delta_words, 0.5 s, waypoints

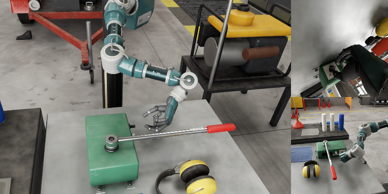R 53 693 798, -94 34 -5, 27 64 -72, 28, tips 15 25 124, 24 69 125, 7 68 125, -10 40 66, -21 40 59. Camera 1660, 4 59 81, 100 -7 0

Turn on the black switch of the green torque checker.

R right 2 down 10 away 1 tipaway 1 ccw 1 tipleft 3 open 1t500500500l500500500
